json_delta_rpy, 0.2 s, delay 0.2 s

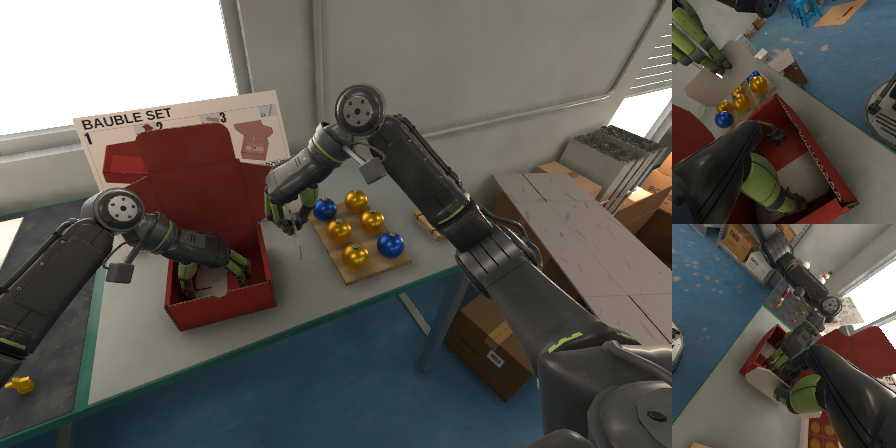R 501 -127 167, 12 3 -99, 9 100 4, 0, tips 16 41 124, 24 54 125, 7 54 125, -10 43 56, -22 42 51. L 531 29 36, 1 2 -100, 14 99 2, 83, tips 15 2 124, 24 -95 126, 7 -96 126, -10 -40 66, -21 -39 59. Base. Camera 100 -34 533, 68 -29 -67, -40 -92 0

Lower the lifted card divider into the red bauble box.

{"left": {"position": {"x": 0.6, "y": 0.7, "z": -1.7}}}
